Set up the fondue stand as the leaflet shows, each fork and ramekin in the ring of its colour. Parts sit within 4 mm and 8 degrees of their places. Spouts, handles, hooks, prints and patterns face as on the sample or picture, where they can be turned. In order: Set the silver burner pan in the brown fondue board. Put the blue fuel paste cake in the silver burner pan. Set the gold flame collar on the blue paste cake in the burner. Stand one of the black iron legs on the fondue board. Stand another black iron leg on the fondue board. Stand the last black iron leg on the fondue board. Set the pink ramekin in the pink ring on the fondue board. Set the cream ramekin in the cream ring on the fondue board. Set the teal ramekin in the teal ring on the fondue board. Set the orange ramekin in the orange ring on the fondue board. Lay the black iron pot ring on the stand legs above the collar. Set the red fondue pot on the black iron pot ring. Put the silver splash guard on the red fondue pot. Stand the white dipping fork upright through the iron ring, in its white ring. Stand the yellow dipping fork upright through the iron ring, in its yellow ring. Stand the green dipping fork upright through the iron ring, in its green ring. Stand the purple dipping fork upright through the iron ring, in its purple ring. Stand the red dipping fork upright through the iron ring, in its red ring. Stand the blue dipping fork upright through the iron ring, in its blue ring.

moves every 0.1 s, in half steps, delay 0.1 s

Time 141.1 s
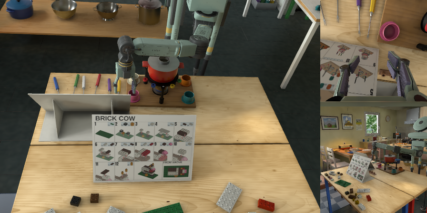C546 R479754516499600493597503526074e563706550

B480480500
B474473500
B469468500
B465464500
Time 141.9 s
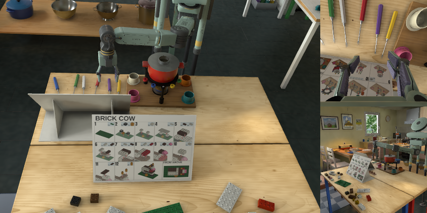C546 R453754536499600493597503526074e538706571

B461461499
B463463500
B467466500
B473471500
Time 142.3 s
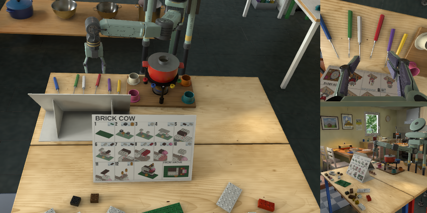C546 R435754551499600493597502526074e520706586

B479478500
B485485500
B492492500
hold
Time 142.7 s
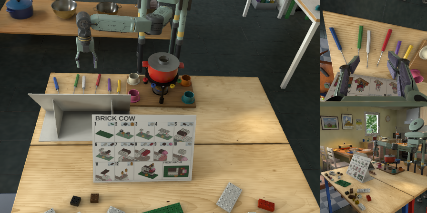C546 R424754560500600493597502526074e509706594

hold
hold
hold
hold
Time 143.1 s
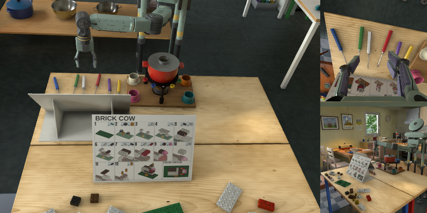C546 R424754560499600493597503526074e508706595

hold
hold
R491514495500502500460
R482530488499504498460
R475548482499506498460
